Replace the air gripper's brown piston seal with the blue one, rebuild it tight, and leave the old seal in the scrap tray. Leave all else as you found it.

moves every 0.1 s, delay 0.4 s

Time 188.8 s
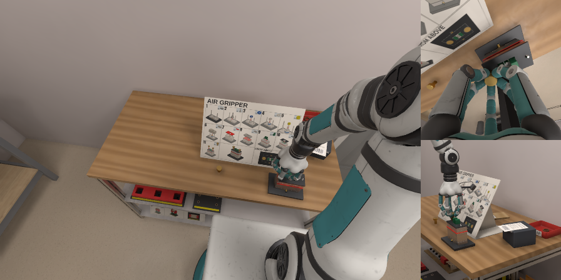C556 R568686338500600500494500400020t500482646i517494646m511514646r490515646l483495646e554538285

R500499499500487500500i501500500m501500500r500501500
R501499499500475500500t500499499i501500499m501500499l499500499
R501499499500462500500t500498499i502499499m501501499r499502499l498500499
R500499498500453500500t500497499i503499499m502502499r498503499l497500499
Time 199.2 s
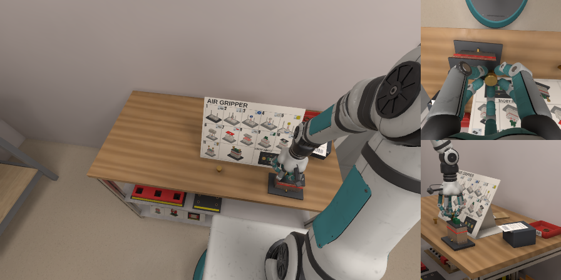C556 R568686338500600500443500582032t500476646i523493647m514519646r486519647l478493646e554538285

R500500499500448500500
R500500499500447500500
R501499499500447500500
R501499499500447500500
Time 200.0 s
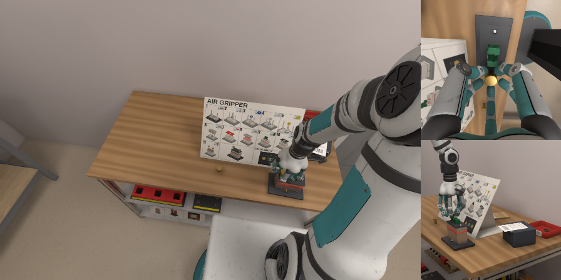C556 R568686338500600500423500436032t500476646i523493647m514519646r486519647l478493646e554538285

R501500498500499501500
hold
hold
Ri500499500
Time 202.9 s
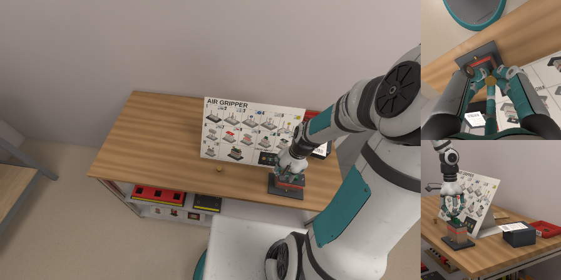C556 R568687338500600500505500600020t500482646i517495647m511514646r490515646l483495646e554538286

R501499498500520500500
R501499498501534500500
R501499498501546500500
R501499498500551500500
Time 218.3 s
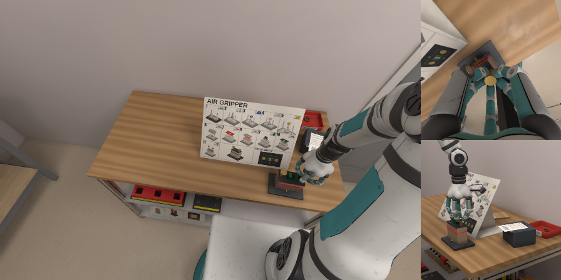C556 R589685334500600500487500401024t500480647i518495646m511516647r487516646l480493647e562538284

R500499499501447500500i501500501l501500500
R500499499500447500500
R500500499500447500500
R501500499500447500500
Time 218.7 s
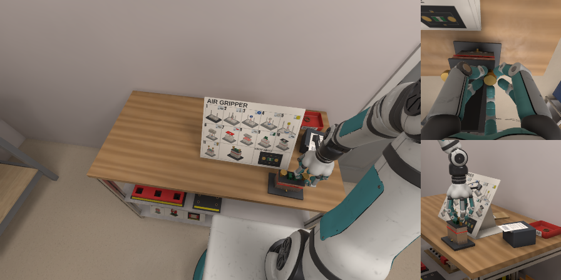C556 R589685334500600500562500421032t500476647i522492646m513519646r485519646l476492647e562538284

R501499499500447500500
R500499499500448500500
R500499499500448500500
R500500499500447500500r500501500
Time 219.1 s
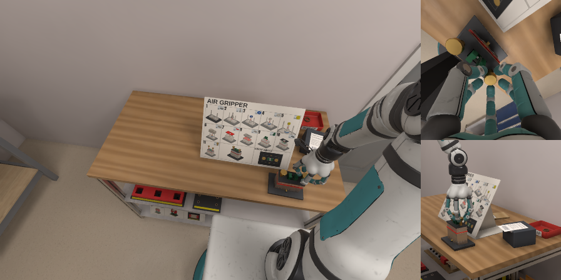C556 R589685334500600500598500479032t500476647i523492647m514519646r486519647l477492647e562538284

R500500499500447500500
R500499499500447500500
R501499499500447500500
R501499499500447500500
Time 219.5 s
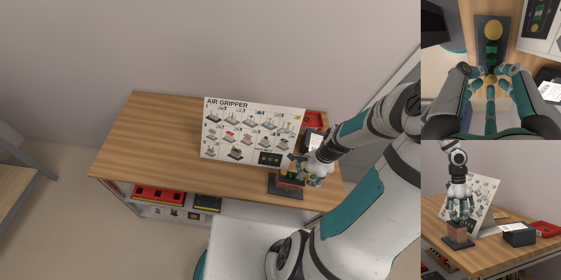C556 R589685334500600500584500553032t500476647i523492647m514519646r486519647l477492647e562538284

R500499499500447500500
R500499499500447500500
R500500499500447500500
R500500499500447500500
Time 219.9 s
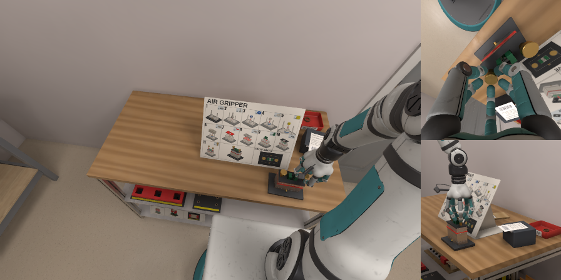C556 R589685334500600500522500598032t500476647i523492647m514519646r486520647l477492647e562538284

R500499499500447500500
R500499499500447500500
R501499499500448500500
R501500499500448500500
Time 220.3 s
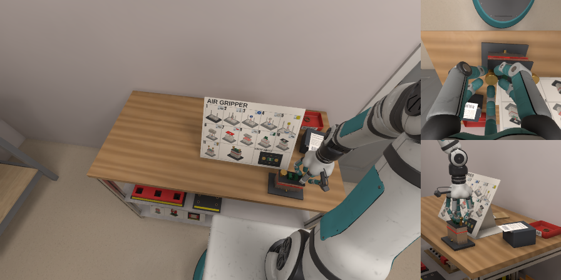C556 R589685334500600500446500584032t500476647i523492647m514519646r486520647l477492647e562538284

R500500499500447500500
R500499499501447500500
R500499499501447500500
R500499499500447500500
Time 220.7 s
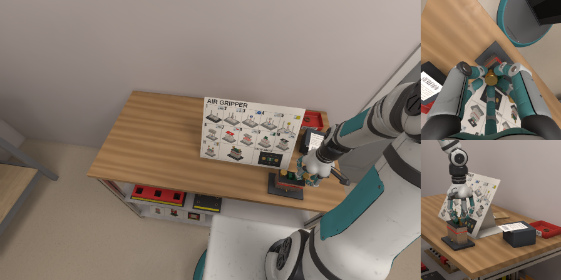C556 R589685334500600500402500522032t500476647i523492647m514519646r486520647l477492647e562538284

R500499499500457500500
R501499499500478500500
hold
R500500499
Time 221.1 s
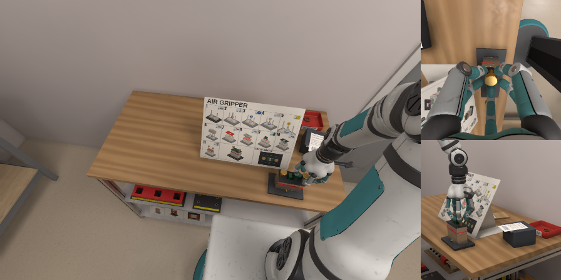C556 R589685334500600500416500446032t500476647i523492647m514519646r486520647l477492647e562538284

hold
hold
Rt500502500i498501500m500499500r501499500l501501500
R500499499500502500500t500505500i495502500m498496500r503496500l504502500
R500499499500503500500t500505500i495502500l505502500
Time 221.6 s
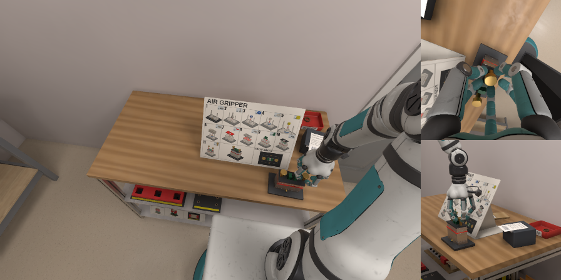C556 R589685334500600500435500424032t500476647i523492647m514519646r486520647l477492647e562538284

R501499499500504500500t500505500i494502500m497496500r503496500
R501499499501513500500t500505500i494502500m497496500r503495500l505502500
R500500499501525500500t500501500i499500500m497496500r500499500l501500500
R500500499500538500500t500504497i494502496m497496497r503494496l506501497
R500500499500547500500t500509495i487505492m492490493r508488492l513503493
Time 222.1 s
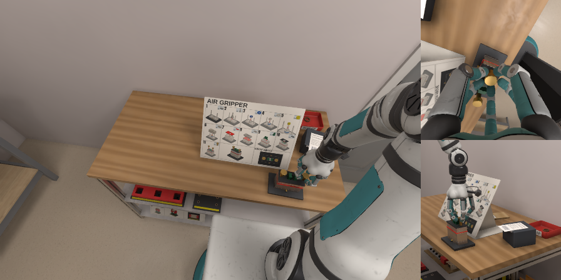C556 R589685334500600500433500426025t500480647i519494647m512516646r488517647l480494647e562538284

R501500500500552500500t500514491i480507487m488486488r512482487l519506488
R501499500500553500500t500514492m488485488l519505488
R501499500500553500500
R500499500500553500500t500513493i481507488m487486489l518504490
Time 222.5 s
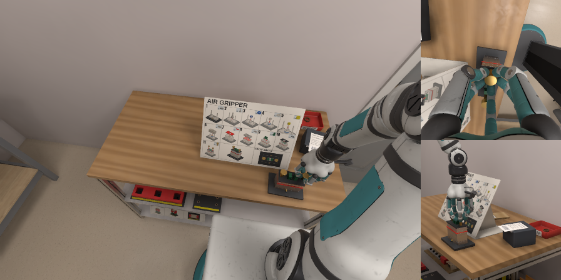C556 R589685334500600500408500461022t500481647i517494647m512515647r489517647l482494647e562538284

R501498500500553500500r511483489
R501498500500553500500
R501499500500553500500
R501499500500553500500
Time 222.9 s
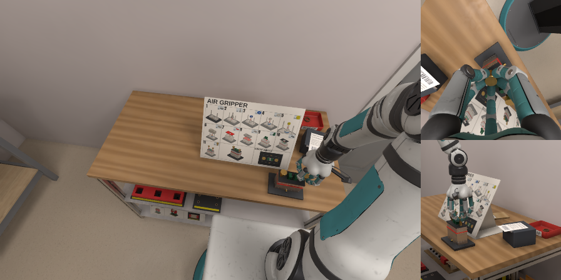C556 R589686334500600500404500528020t500483646i516494646m512514646r489516646l483495646e562538284

R501498500500553500500
R501498500500553500500
R502499500500553499500
R502499500500553499500
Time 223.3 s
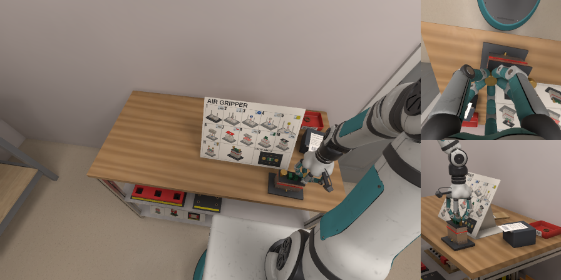C556 R589686334500600500461500592020t500483646i516494646m512514646r489516646l483495646e562538284

R502498500501553500500
R502498500501553500500
R502499500500553500500
R502499499500553500500i481508488m486487489r510483489l518504489
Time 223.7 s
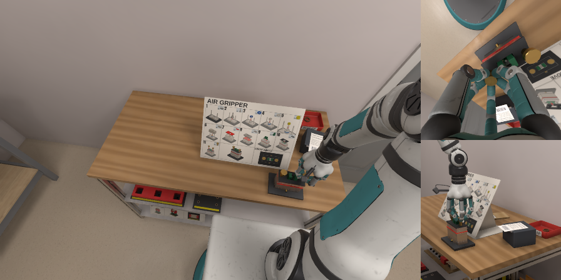C556 R589686334500600499528501596020t500483646i516494646m512514646r490516646l483495646e562538284

R502499499500553500500
R502499499500553499500
R502498499500553499500
R502498499501553500500
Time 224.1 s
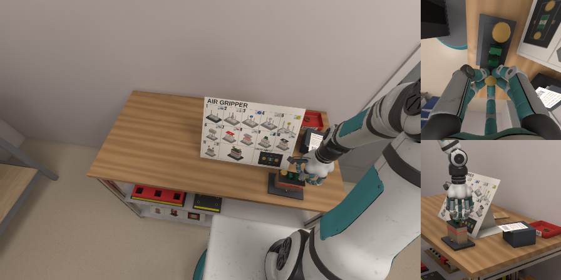C556 R589686334500600500588500548020t500482646i516494646m512514646r489516646l483495646e562538284

R502499498501553500500
R502499498500553500500
R501498499500552500500
R501498499500552500500
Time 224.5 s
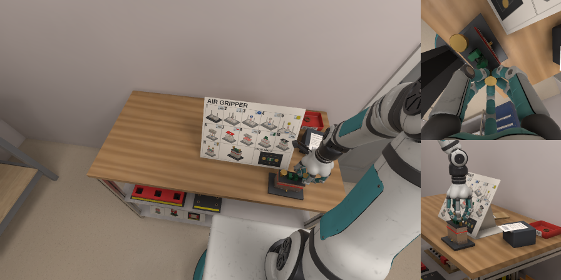C556 R589686334500600499596500472020t500482646i516495646m511514646r489515646l483494646e562538284

R501499498500553500500r512484489
R501499498500553500500
R501498499500543500500
R501498499500523500500
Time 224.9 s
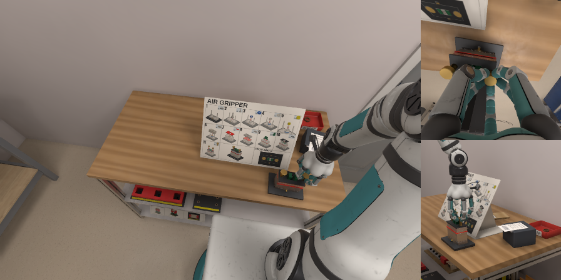C556 R589686334500600500548500412020t500482646i516495646m510514646r488515646l483494646e562538284

hold
hold
R500499499500498499500t500511494i485505491m490489492r510487491l515504491
Rt500504498i494502497m496496497r504495497l506502497
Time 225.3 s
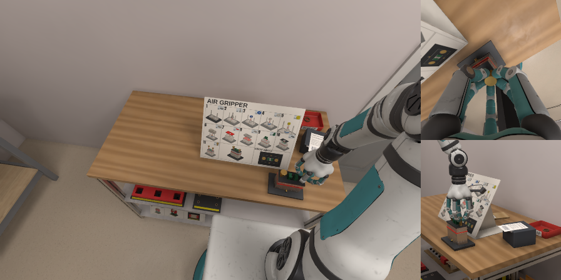C556 R589686334500600500477500403020t500483646i516495646m510514646r488515646l483494646e562538284

R500498499500497500500t500499500i500499500m501500500r500501500l499500500
R500499499500495500500
R500499499500487500500t500499500i500500499m500500499r500501500
R500499499500476500500i501500500m500500499l499500500
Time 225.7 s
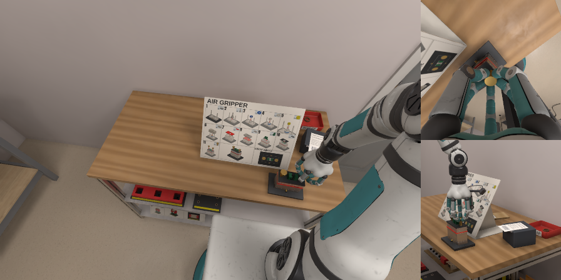C556 R589686334500600500472500404020t500483646i516495646m510515646r488515646l483494646e562538284

R501499499500463500500t500498499i502499499m501502499r499502499l498499499
R501499499500452500500t500497500i503498500m502503500r498503500l496499500
R500499499500448500500t500497500r498502500
R500500499500447500500i503499500m501501500r499501500l498500500
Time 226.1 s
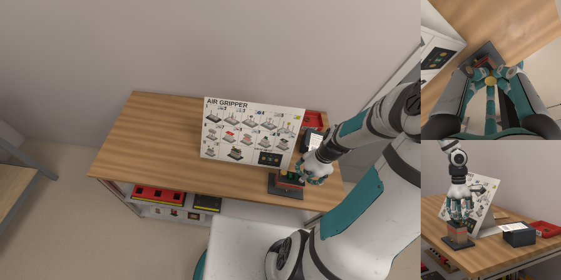C556 R589686334500600500487500401025t500480647i518495647m511516646r487517647l481493647e562538284

R500500498500447500500t500498500m501500501
R500499499500447500500m501500501
R500499499500447500500
R500499499500447500500
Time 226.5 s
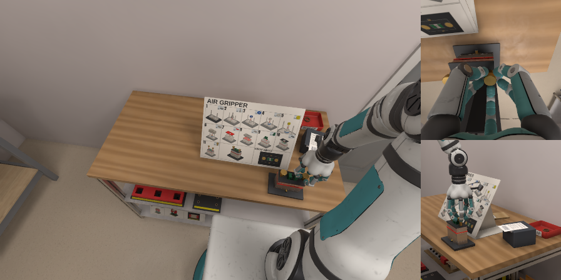C556 R589685334500600500545500411030t500478646i520493647m513519646r486519647l478492646e562538284

R501500499500447500500
R501500499500448500500
R500499499500448500500
R500499499500447500500
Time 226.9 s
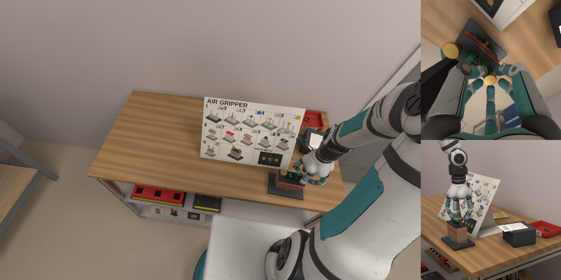C556 R589685334500600500598500479032t500476646i522493646m514519647r486519646l477493646e562538284

R500499499500447500500
R500500499500447500500
R500499499500447500500
R501499499499447500500
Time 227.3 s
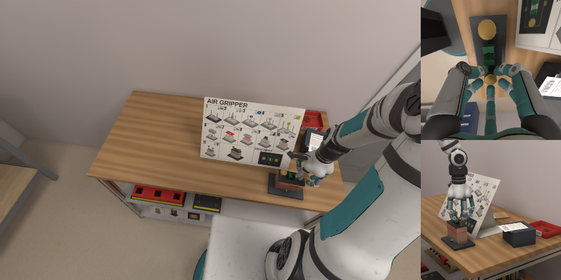C556 R589686334500600500589500545032t500476646i522493646m514519647r486519646l477493646e562538284

R501499499500447500500
R500500499500447500500
R500500499500447500500
R500499499500447500500
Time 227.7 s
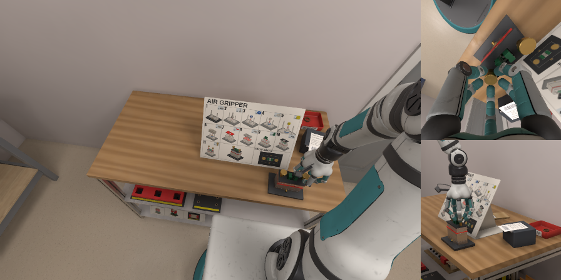C556 R589686334500600500531500595032t500476646i522493646m514519647r486519646l477493646e562538284

R500499499500448500500
R500499499500448500500
R500499499500447500500
R501499499500447500500
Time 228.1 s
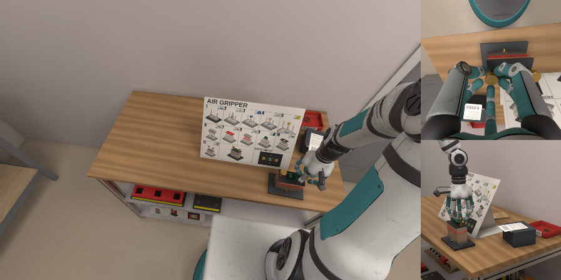C556 R589686334500600500455500589032t500476646i522493646m514519647r486519646l477493646e562538284

R501500499500447500500
R500500499500447500500
R500499499501447500500
R500499499501447500500
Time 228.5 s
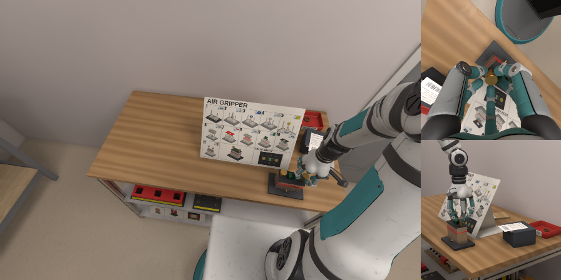C556 R589685334500600500402500522032t500476646i522493646m514519647r486519646l477493646e562538284

R500499499500457500500
R500500499500478500500
R500500499500494500500
hold
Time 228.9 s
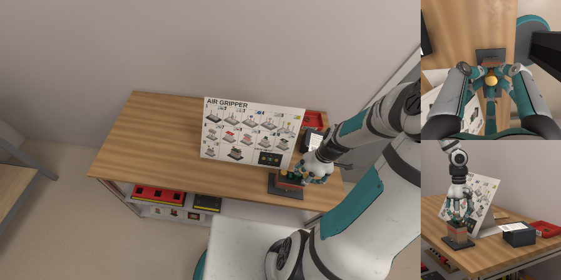C556 R589686334500600500411500455032t500476646i522493646m514519647r486519646l477493646e562538284

hold
R501499499500501500500t500503500i498501500m498497500r502498500l502501500
R501499499500502500500t500504500i496501500m497496500r503496500l504501500
R500499499500503500500t500504500m497496500
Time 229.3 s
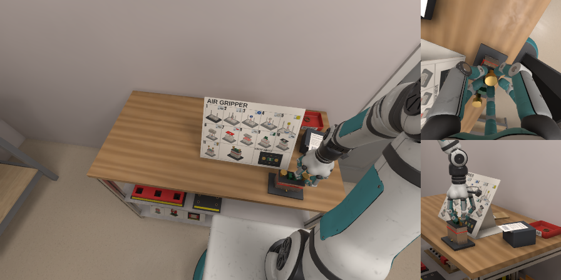C556 R589686334500600500435500424032t500476646i522493646m514519647r486519646l477493646e562538284

R500499499500505500500t500504500i496501500m497496500r503496500l504501500
R500499499500513500500t500504500i496501500m499499499r500500499l504501500
R501499499500524500500t500502500i496501500m499500499r500501499l504501500
R501500499501538500500t500502499i497501499m496496498r503496498l503501499
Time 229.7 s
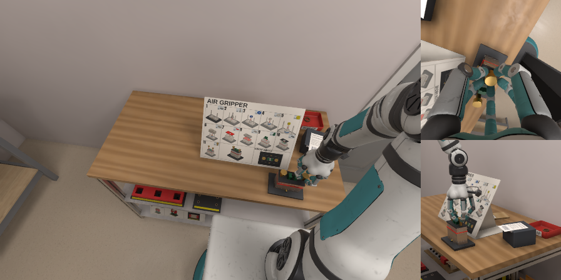C556 R589686334500600500433500426025t500480646i519494646m512516647r487517647l480493646e562538284

R500500499501548500500t500507496i490503494m491489493r508489494l510503494
R500500499500552500500t500512494i484506490m487483489r512483490l517504490
R500500500500553500500t500513492i482507488m485483487r512482488l519505488
R501499500500553500500r512483489
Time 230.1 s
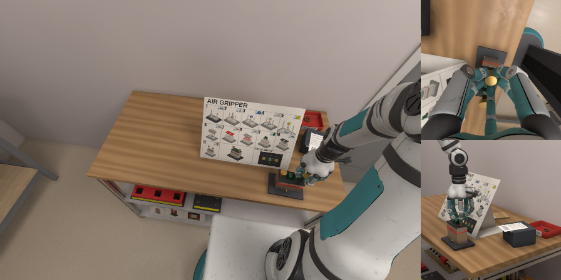C556 R589685334500600500416500445024t500481647i517494647m513516647r487518647l481494647e562538284

R501499500500553500500i483508489m485485488r511484489
R501499500500553500500t500512493l518504489
R501499500500553500500
R501499500500553500500
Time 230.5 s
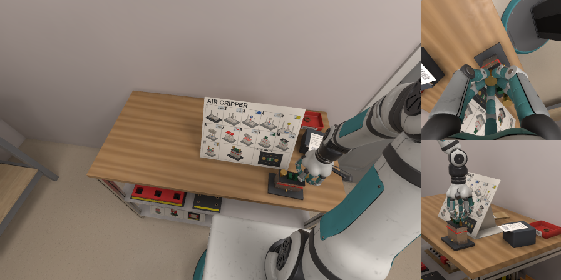C556 R589686334500600500402500519020t500483646i516494646m512513646r489515646l483495646e562538284

R501499500500553500500
R501499500500553500500
R502499500500553499500
R502499500500553499500
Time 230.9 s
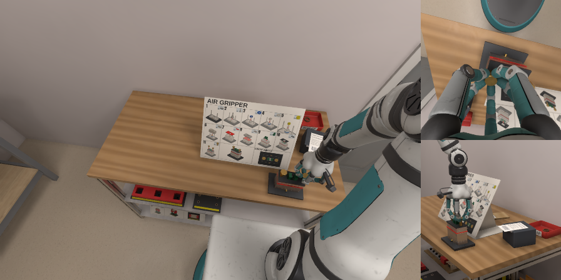C556 R589686334500600500444500583020t500483646i516494646m512513646r489515646l483495646e562538284

R502499500501553500500
R502499500501553500500i483509489m484486488r511484490l518504489
R502499500500553500500
R502499500500552500500
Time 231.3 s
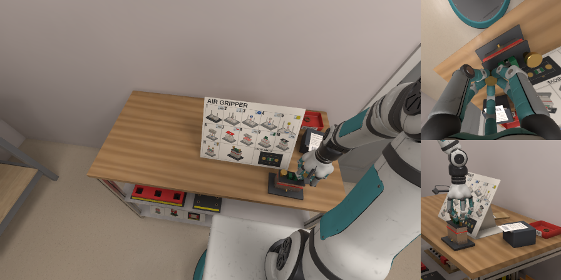C556 R589686334500600499528500596020t500483646i516494646m512513646r489515646l483495646e562538284

R502499499500553500500
R502499499500553500500
R502499499500553500500
R502499499500553500500
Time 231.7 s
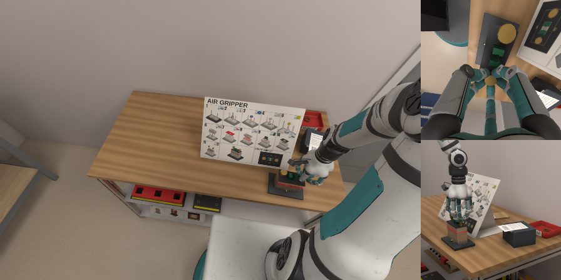C556 R589686334500600500583500556020t500482646i516494646m511513646r489515646l483494646e562538284

R502499499500553500500
R501499498500553500500
R501499498500553500500
R501499498500553500500
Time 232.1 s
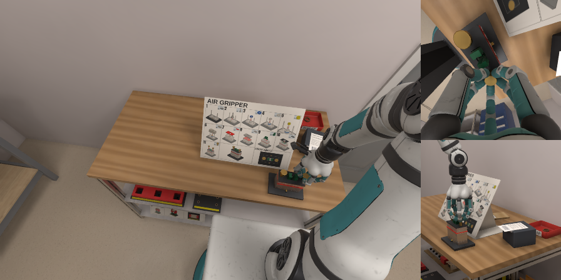C556 R589686334500600500598500481020t500482646i516494646m511513646r489514646l482494646e562538284

R501499499500553500500
R501499499500553500500
R501499499500553499500
R501499499500543499500
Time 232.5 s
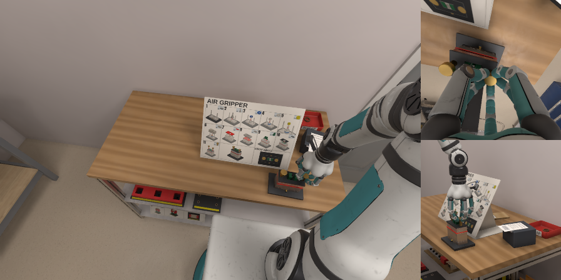C556 R589686334500600500548500412020t500482646i516494646m511513646r488514646l482494646e562539284

R500499499501522500500
hold
R500499499500501500500i484509489m485486489r513486489l519504488
hold
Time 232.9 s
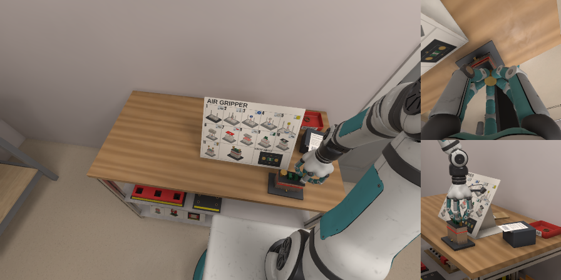C556 R589686334500600499483499402020t500482646i516495646m511514646r488515646l482494646e562539284

hold
R501499499500498500500t500507497i491505495m491492495r507492495l511503495
Rt500501500i499500500m499499500r501499500l501500500
R500499499501497500500t500499500i500499500m501500500r499500500l499500500
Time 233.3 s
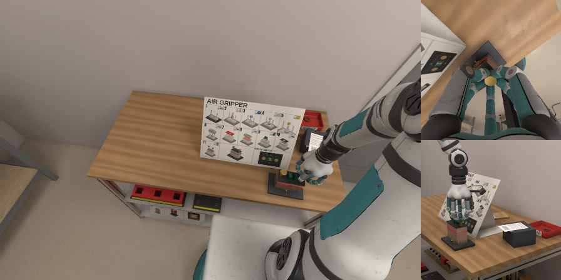C556 R589686334500600500471500404020t500482646i516495646m511514646r488515646l482494646e562539284

R500499499501495500500i501500500
R500500499500487500500t500499499i501500499m500500499r500500499l500500499
R500500499500476500500t500499499i501500499m500501499r500501499l499500499
R500499499500462500500t500497499i503499499m502503499r499503499l497499499
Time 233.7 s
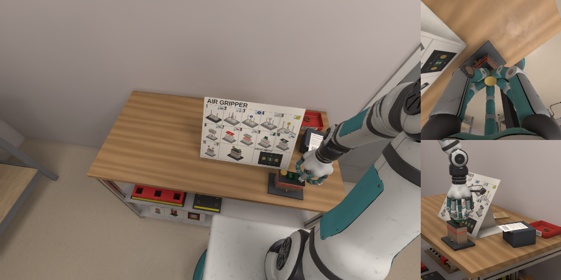C556 R589686334500600500474500403023t500481646i517494647m511515648r487516647l481493647e562538284

R501499499500453500500t500497500i502498500r499503500
R501499499500448500500t500499500
R500500499500447500500t500499501i502499501m502502501l499500501
R500499499500447500500t500499501m501501500r500501500
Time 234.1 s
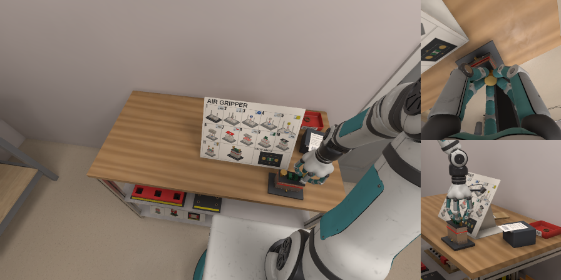C556 R589686334500600500500500400025t500480646i519494646m512516647r486516646l480493646e562538284

R500499499500447500500i502500500
R500499499500447500500r501501500
R500500499500447501500t500499500i501500500
R501500499500447501500
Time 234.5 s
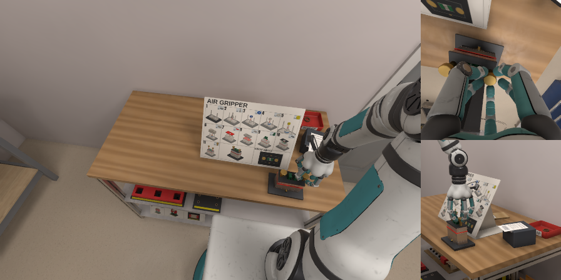C556 R589686334500600500569500428030t500478646i521493646m514519647r485519646l478492646e562538284

R501499499500448500500
R500499499500448500500
R500499499500447500500
R500500499500447500500
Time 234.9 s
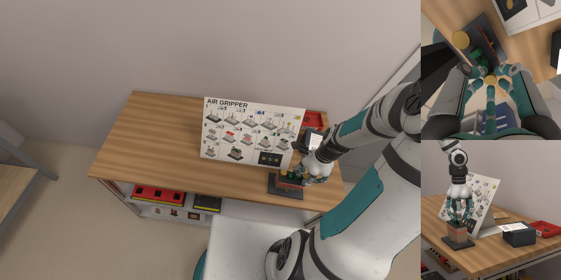C556 R589686334500600500600500498032t500476646i522493646m514519646r486520646l478492646e562538284

R500499499500447500500
R500499499500447500500
R501499499500447500500
R501500499500447500500
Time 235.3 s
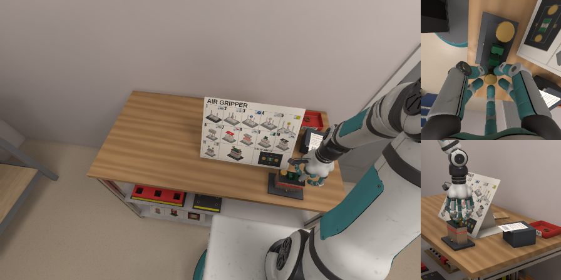C556 R589686334500600500572500569032t500476646i522493646m514519646r486520646l478492646e562538284

R500500499500447500500
R500499499500447500500
R500499499500447500500
R500499499500448500500
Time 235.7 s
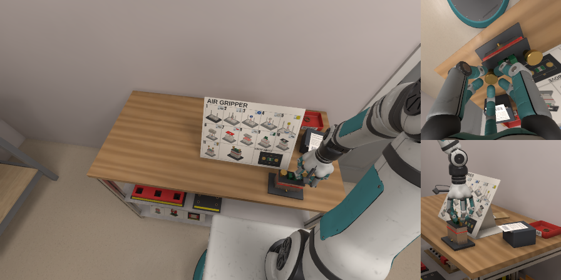C556 R589686334500600500502500600032t500476646i522493646m514519646r486520646l478492646e562538284

R500500499500448500500
R500499499500447500500
R501499499500447500500
R501499499500447500500
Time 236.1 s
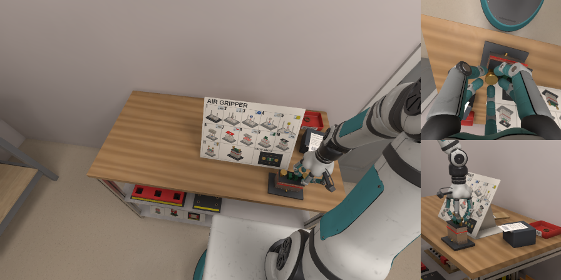C556 R589686334500600500424500565032t500476646i522493646m514519646r486520646l478492646e562538284

R500500499500447500500
R500500499500447500500
R500499499500447500500
R500499499500457500500
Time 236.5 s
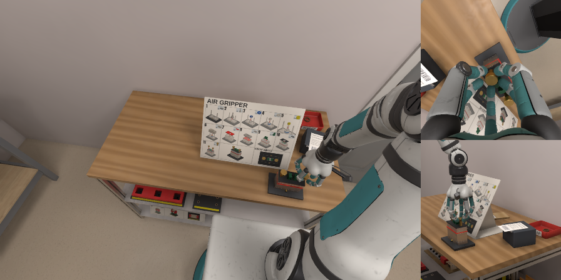C556 R589686334500600500400500492032t500476646i522493646m514519646r486520646l478492646e562538284

R500499499500478500500
hold
hold
Rt500501500i499500500m499500500r500499500
